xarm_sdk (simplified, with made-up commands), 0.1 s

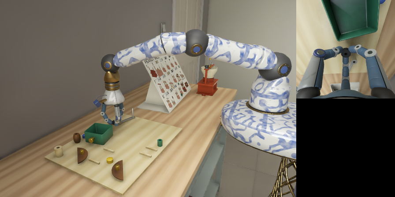R 617 308 54, 0 0 -100, 82 -57 0, 19, tips 0 -17 145, 16 8 145, -16 9 145. Base. Camera 79 968 475, 46 -81 -35, -87 -49 -2
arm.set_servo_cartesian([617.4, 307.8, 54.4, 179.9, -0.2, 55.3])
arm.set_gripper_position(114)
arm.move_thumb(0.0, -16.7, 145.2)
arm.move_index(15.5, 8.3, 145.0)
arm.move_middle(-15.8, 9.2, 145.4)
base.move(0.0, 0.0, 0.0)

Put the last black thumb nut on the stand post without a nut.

arm.set_servo_cartesian([617.5, 307.9, 69.1, 180.0, -0.1, 55.3])
arm.set_gripper_position(24)
arm.move_thumb(0.0, -3.7, 139.2)
arm.move_index(-1.5, 0.3, 136.0)
arm.move_middle(1.2, -0.8, 135.4)
base.move(0.2, -0.1, 0.0)
